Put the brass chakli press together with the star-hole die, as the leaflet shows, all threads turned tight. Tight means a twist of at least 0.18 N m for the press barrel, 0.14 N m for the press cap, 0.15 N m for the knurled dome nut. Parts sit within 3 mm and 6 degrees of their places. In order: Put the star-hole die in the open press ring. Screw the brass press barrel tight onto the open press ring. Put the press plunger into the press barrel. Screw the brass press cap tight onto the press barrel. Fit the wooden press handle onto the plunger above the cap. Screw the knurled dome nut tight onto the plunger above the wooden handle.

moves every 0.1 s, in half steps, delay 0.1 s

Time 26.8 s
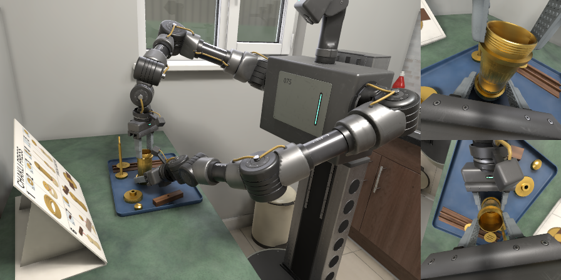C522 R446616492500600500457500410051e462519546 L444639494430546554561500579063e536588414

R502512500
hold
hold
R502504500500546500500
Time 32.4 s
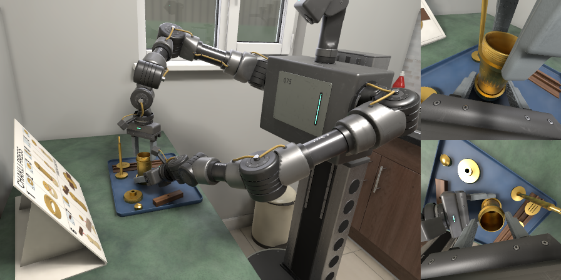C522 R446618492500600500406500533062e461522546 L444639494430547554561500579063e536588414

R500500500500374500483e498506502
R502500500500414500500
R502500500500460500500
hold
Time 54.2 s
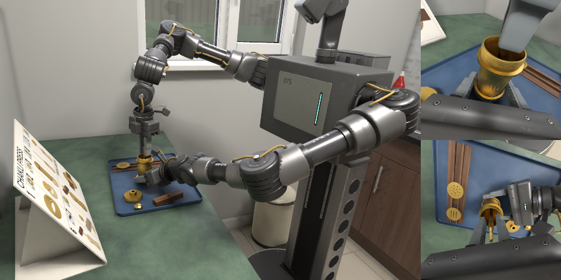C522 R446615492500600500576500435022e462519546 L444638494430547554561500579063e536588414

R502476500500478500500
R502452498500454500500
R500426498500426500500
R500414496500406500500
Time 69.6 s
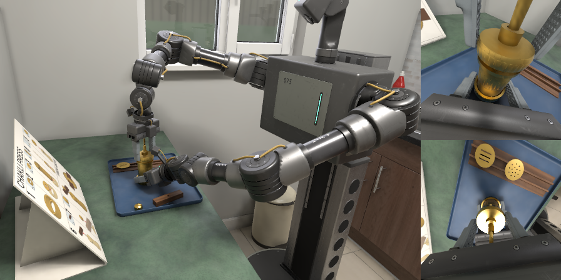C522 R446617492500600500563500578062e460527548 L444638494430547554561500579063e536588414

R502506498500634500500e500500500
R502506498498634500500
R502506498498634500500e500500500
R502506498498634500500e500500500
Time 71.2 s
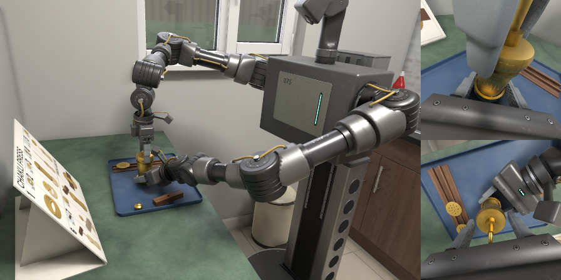C522 R446618492500600500539500408072e459529548 L444638494430547554561500579063e536588413

R502496500500378500500
R502498500500370500500
R500498500500366500500
R500500500500366500500
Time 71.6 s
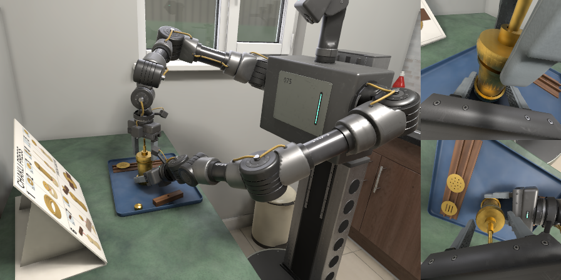C522 R446617492500600500587500451072e461524547 L444638494430547554561500579063e536588414

R500500500500368500500
R500500500500368500500
R502498500500368500500
R502500500500368500500e500502500
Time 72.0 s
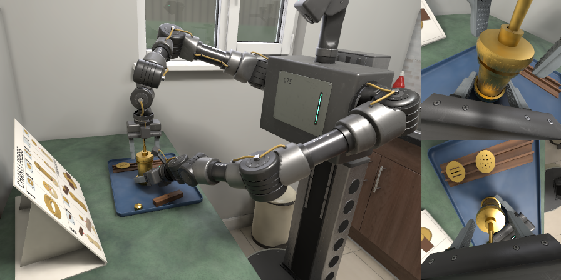C522 R446617492500600500590500543072e461522546 L444638494430546554561500579063e536588414

R502498500500368502500
R500500500500368502500e498508502
R500498500500368502500
R500500500500368500500
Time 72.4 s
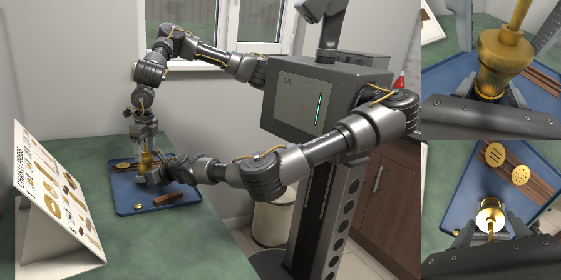C522 R446617492500600500527500596072e461522546 L444638494430546554561500579063e536588413

R500500500500368500500e500502500
R500500500500368500500
R502500500500366500500e498506502
R502498500500366500500e498504500
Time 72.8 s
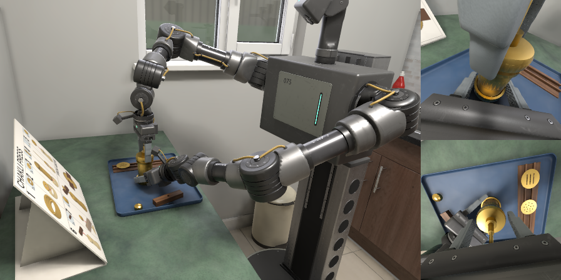C522 R446618492500600500446500584072e461522546 L444638494430546554561500579063e536588414

R502498500500366500500
R500500500500368502500e500502502
R500500500500368502500
R500500500500374500483
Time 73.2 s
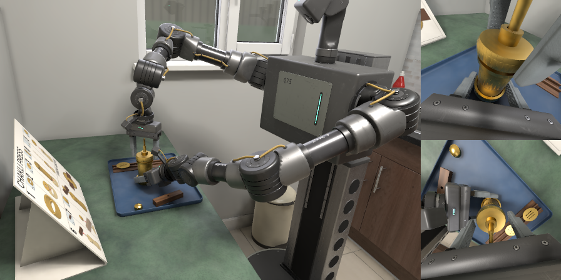C522 R446617492500600500401500514072e461522546 L444638494430546554561500579063e536588414

R500498500500414500500
R500500500500460500500
R502500500
R502500500500508500500
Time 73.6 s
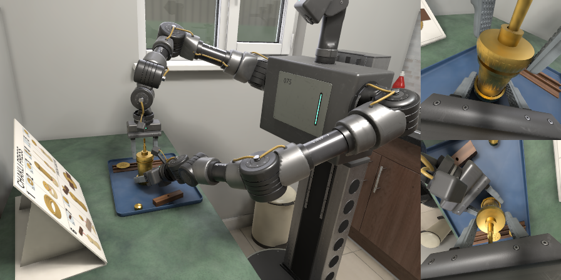C522 R446617492500600500406500466061e462521545 L444638494430547554561500579063e536588414

R502500500500548500500
R502502500500592500490
R502504500500622500500
R502506500500632500500
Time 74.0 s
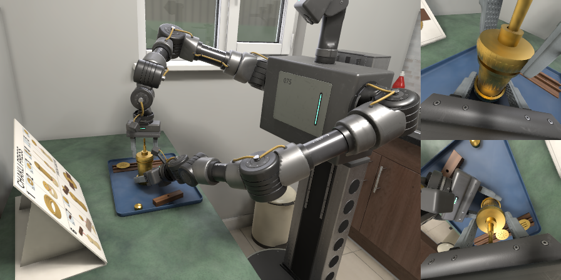C522 R446617492500600500400500502061e461522546 L444638494430547554561500579063e536588414

R502506500500634500500
R502506500500634500500e494524508
R502506500500632500500
R502506500500634500500e498508502
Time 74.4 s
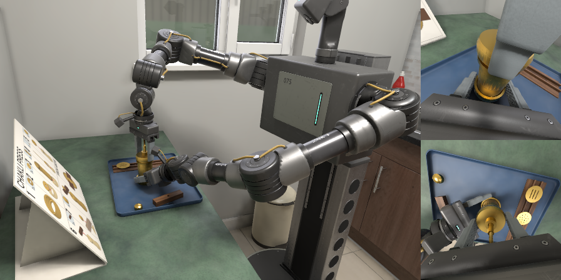C522 R446618492500600500435500576061e460527547 L444638494430547554561500579063e536588414

R502506500500634500500e500500500
R502506500500634500500
R502506500500634498500e498508502
R502506500498634498500e500502500
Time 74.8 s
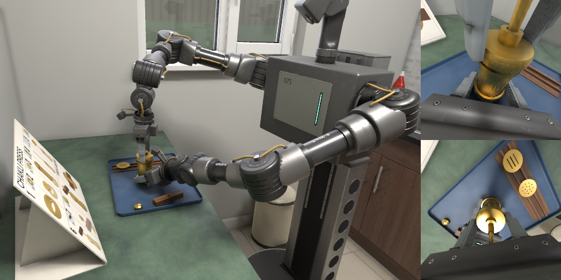C522 R446618492499600500515500599061e460528547 L444638494430547554561500579063e536588414

R502506500498632500500
R502506500500634500500e500500500
R502506500500634500500e500500498
R502504500500634498500
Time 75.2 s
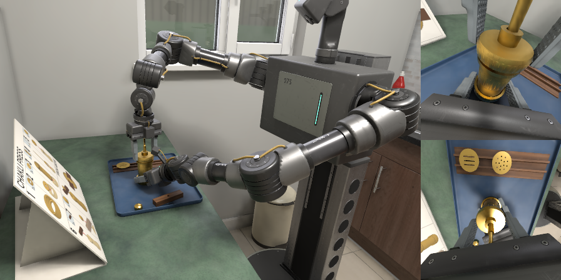C522 R446618492500600500584500554061e460528548 L444638494430547554561500579063e536588414

R502504500500632498500e500500498
R502504500500634498500
R502504500500634498500e498506500
R502504500500634498500e500500498
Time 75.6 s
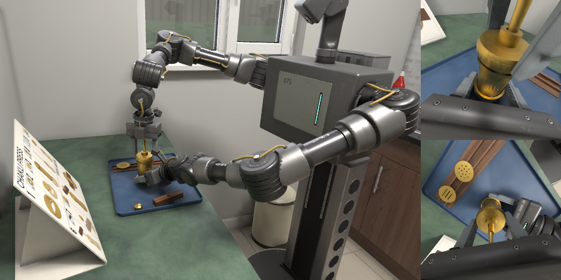C522 R446618492500600500596500472061e460528547 L444638494430547554561500579063e536588414

R502504500500632500500
R502504500500626500500e500502502
R502504500500586500500
R502504500500542500500
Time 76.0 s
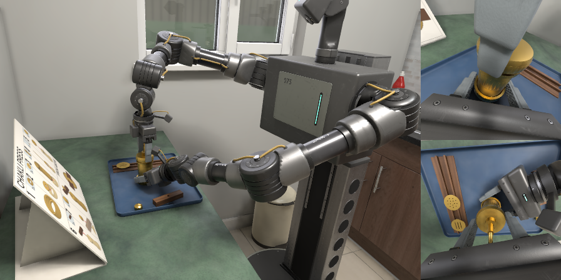C522 R446618492500600500545500411061e460528547 L444638494430547554561500579063e536588414

hold
hold
hold
R502500500500500498511
R502498500500492498500
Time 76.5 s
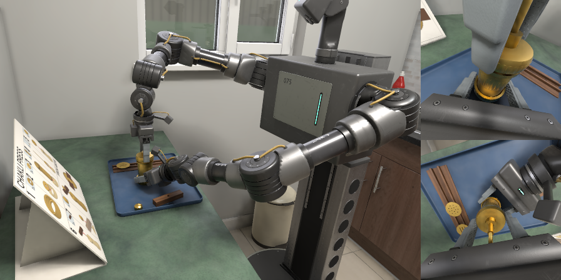C522 R446618492500600500536500407061e460528548 L444638494430547554561500579063e536588414

R502498500500450500500
R502496500500404500500
R500498500500372500500e504480496
R500498498500362500500
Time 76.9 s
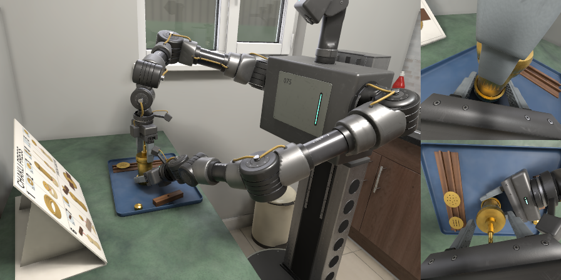C522 R446618492500600500568500427072e460528547 L444638494430547554561500579063e536588414

R500500500500362500500
R502498500500362500500e506476492
R502500500500362500500
R502500500500360500500e504488496
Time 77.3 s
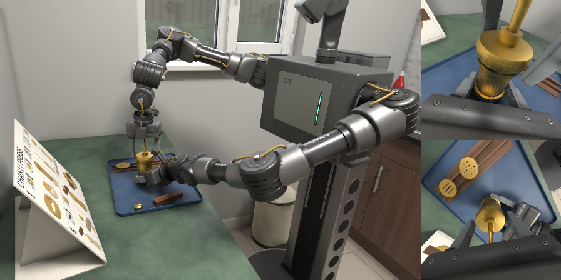C522 R446618492500600500600500506072e461524546 L444638494430547554561500579063e536588414

R500500500500362500500
R500500500500362500500e500502502
R500498500500362502500
R502498500500362502500
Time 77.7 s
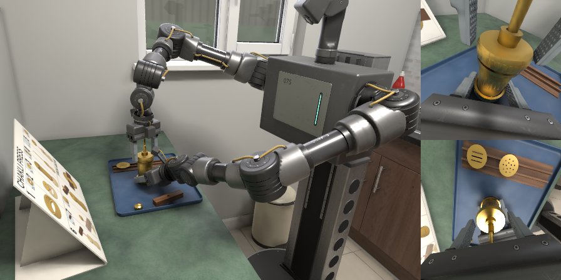C522 R446618492500600500558500582072e461522545 L444638494430546554561500579063e536588413

R500498500500362500500e498504502
R500500500500362500500
R500500500500362500500e498506504
R500500500500362500500e500502500
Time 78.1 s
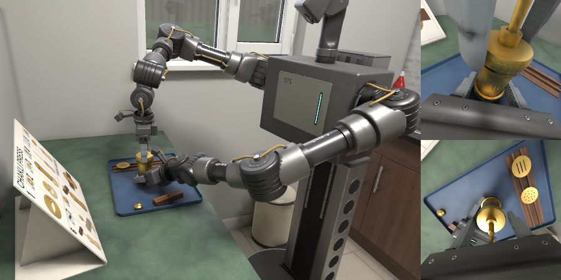C522 R446618492500600500473500596072e461522546 L444638494430546554561500579063e536588414

R502498500500362500500
R500500500500362500500e500502502
R502500500500360500500
R500500500500370500483
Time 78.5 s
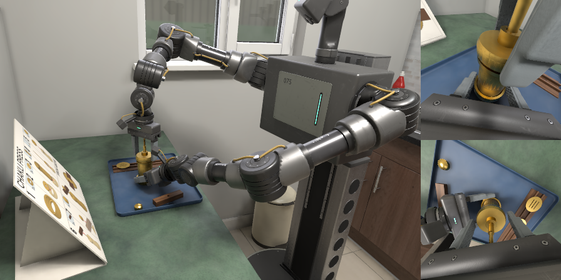C522 R446618492500600500408500540072e461522546 L444638494430546554561500579063e536588414

R500500500500412500500
R500500500500458500500
hold
R502500500500508500500
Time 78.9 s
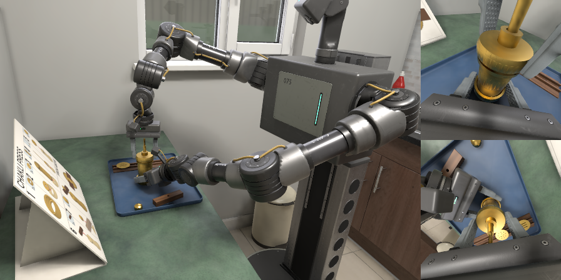C522 R446618492500600500400500490062e462521545 L444638494430546554561500579063e536588414

R502500500500550500500
R502502500500596500490
R502504500500628500500
R502506500500636500500
